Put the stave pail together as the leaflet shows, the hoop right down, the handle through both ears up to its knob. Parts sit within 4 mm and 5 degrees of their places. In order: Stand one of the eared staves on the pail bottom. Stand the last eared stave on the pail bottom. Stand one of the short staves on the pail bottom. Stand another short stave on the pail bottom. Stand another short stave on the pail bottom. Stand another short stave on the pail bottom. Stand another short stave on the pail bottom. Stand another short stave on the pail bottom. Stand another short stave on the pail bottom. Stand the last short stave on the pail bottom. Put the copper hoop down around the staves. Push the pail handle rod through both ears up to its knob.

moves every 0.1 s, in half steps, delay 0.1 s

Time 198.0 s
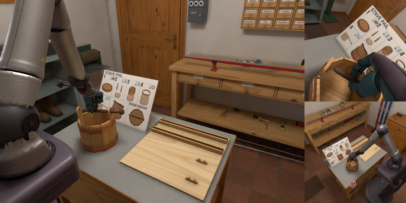C528 R421621465498600500512500599012t515533624i523560625m507560625r490541558l478541553e428491396

R486498498
R486498498
R485498500t500506499i500498500m499497499r500501499
R485498500
R485498500
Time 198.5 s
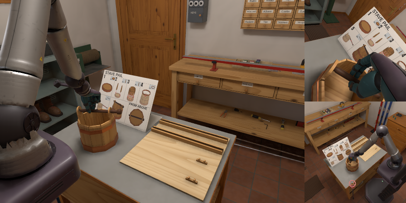C528 R418620465498600500512500599012t515533624i523560625m507560625r490541558l478541553e425491396

R486500498
R486498498t500506498i500496499m500496498
R485498500
R485498500
R484498499
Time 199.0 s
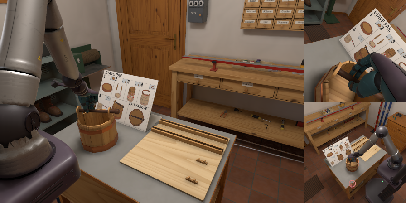C528 R415620466498600500512500599012t515533624i524560625m506560625r490542557l478541552e422491397

R484498497
R486498498
R486498498
R485498500
hold
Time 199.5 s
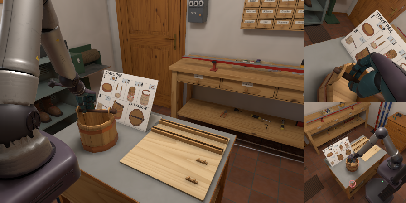C528 R412620466498600500512500599011t515533624i524560625m506560625r490542557l478541552e419491397

hold
hold
hold
Rt500505499i500498500m500498500
Rt500501500i500499500m500499500
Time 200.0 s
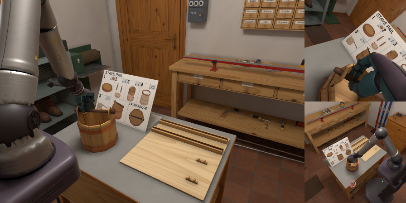C528 R410620467498600500512500599011t515533624i524560625m506560625r490542557l478541552e417491397

Rt500499500i500501500m500501500
Rt500497500i500504500m500504500
Rt500495500i500507500m500506500r500500501
Rt500493500i500507500m500506500r500500502l500499503
Rt500496500m500504500r500497504l500499504
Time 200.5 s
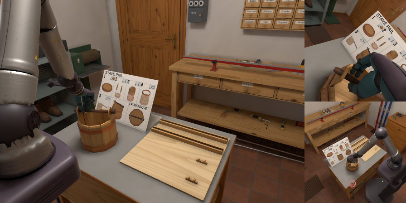C528 R410620467498600500512500599021t515529624i524565626m506565625r490542558l478541553e417491397

Rt500498500r500499506l500499503
Rm500501500
Rr500501503l501500502
Rr500500502
hold
Rl500500502
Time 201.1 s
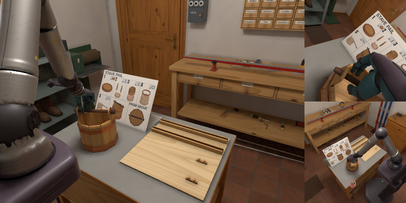C528 R410620466498600500512500599028t515525624i524568626m506568625r490540565l479540558e417491397

Rr500500501
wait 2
R501468496t500494500i500506499m500506500
R502438494
R501404490i500504500
R502386480
R502384459
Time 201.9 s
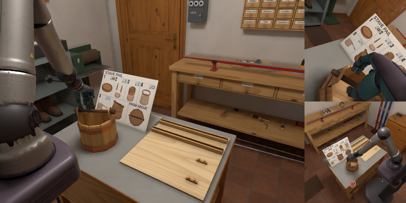C528 R410613466498600500512500599039t515520624i524574625m506574625r490540566l478539559e413487391

R505394437
R507420423
R507446421
R505472441
R504488466
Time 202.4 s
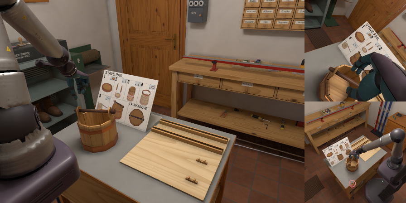C528 R411594455498600501512499599039t515520624i524574625m506574625r490540566l478539559e404477368

hold
hold
hold
hold
hold
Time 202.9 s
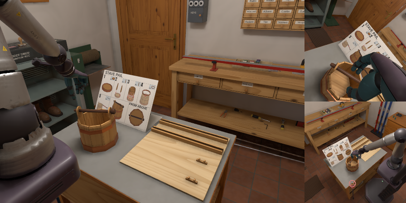C528 R411593451498600500512500599039t515520624i524574625m506574625r490540566l478539559e404476364

hold
hold
hold
hold
hold
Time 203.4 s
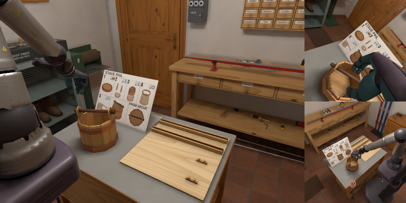C528 R411593451498600500512500599039t515520624i524574625m506574625r490540566l478539559e404476364

done
